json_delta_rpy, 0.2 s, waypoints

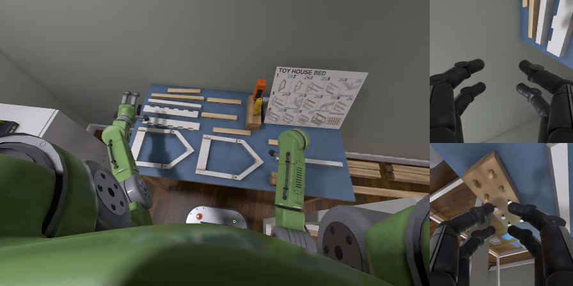R 342 -290 100, -13 -31 -94, 89 -45 2, 17, tips 18 -17 147, 18 16 147, -18 16 147, -18 -17 147. L 581 458 189, 93 18 -31, -34 14 -93, 45, tips 18 30 147, 18 -31 147, -18 -31 147, -18 30 147. Base. Camera 96 8 836, 43 6 -90, 13 -99 0

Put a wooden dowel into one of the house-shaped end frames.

{"right": {"position": {"x": 2.0, "y": -0.7, "z": -18.6}, "rotation": {"roll": 0.1, "pitch": 1.2, "yaw": -0.8}, "grip": 0.14, "thumb": {"thumb_x": 0.0, "thumb_y": -0.3, "thumb_z": 0.3}, "index": {"index_x": 0.0, "index_y": 0.2, "index_z": 0.1}, "middle": {"middle_x": 0.0, "middle_y": 0.2, "middle_z": 0.1}, "ring": {"ring_x": 0.0, "ring_y": -0.2, "ring_z": 0.1}}, "left": {"position": {"x": -1.2, "y": -0.1, "z": 0.8}, "rotation": {"roll": 0.0, "pitch": -0.1, "yaw": 0.0}, "thumb": {"thumb_x": 0.0, "thumb_y": 0.1, "thumb_z": -0.6}, "index": {"index_x": 0.0, "index_y": 0.2, "index_z": 0.1}, "middle": {"middle_x": 0.0, "middle_y": 0.2, "middle_z": 0.1}, "ring": {"ring_x": 0.0, "ring_y": -0.1, "ring_z": 0.1}}, "base": {"forward": -0.1, "left": -0.1, "turn_left": 0.0}}
